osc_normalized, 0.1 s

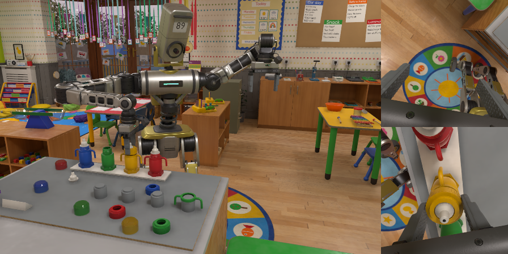R 327 -216 123, -1 0 -100, 92 -39 -1, 54. L 337 386 371, 0 0 -100, 0 -100 0, 110. Base. Camera 1593 -222 571, -94 20 -27, 21 98 0

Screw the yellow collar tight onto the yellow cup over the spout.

[0.000, 0.000, 0.000, -0.003, 0.000, -0.326, 0.13, 0.000, 0.000, 0.000, 0.000, 0.000, 0.000, -1.00, 0.000, 0.000, 0.000]
